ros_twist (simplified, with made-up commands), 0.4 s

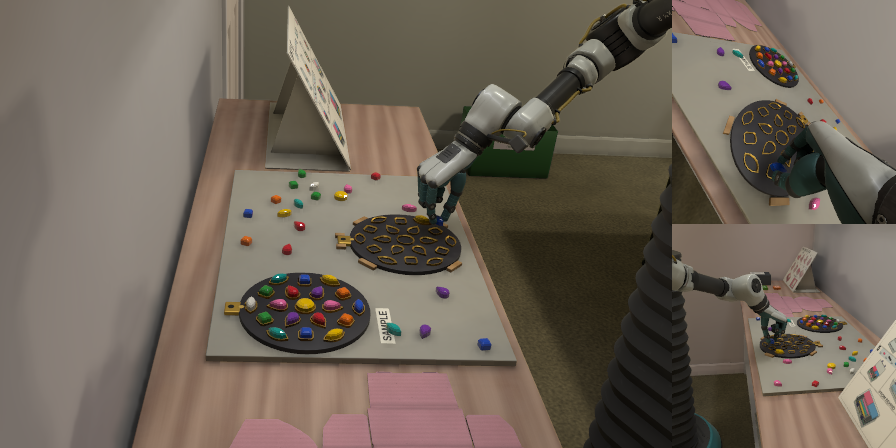R 325 -435 857, -1 1 -100, 100 -6 -1, 3, tips 15 33 125, 16 58 126, 7 44 68, -10 41 60, -22 40 54. Base. Camera 1140 510 1510, -46 -74 -49, -86 50 6

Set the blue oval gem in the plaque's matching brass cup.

twist: {linear: {x: -0.012, y: 0.078, z: -0.016}, angular: {x: 0.00, y: -0.01, z: -0.78}}
gripper: {position: 0.000}
thumb: {thumb_x: 0.000, thumb_y: 0.000, thumb_z: 0.000}
index: {index_x: 0.000, index_y: 0.000, index_z: 0.000}
middle: {middle_x: 0.000, middle_y: 0.000, middle_z: 0.000}
ring: {ring_x: 0.000, ring_y: 0.000, ring_z: 0.000}
little: {little_x: 0.000, little_y: 0.000, little_z: 0.000}
cmd_vel: {linear: {x: 0.000, y: 0.000}, angular: {z: 0.000}}
